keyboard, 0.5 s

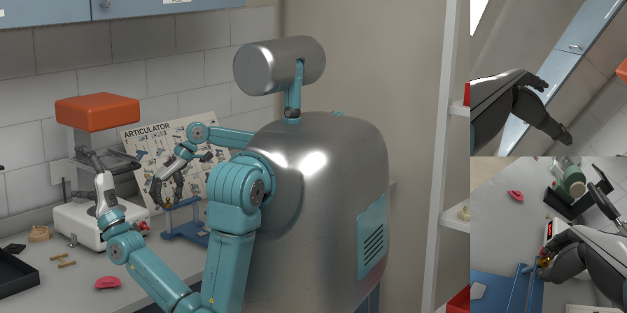R -205 714 1868, 1 100 0, -91 1 -42, 29, tips 15 25 124, 24 69 125, 6 69 125. L -376 499 1505, -80 -22 56, -24 97 5, 96, tips 15 12 123, 21 -106 124, 4 -106 125. Base. Camera 1735, 0 29 96, 100 1 0

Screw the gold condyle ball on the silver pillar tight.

R> a1 f1 q37 x1
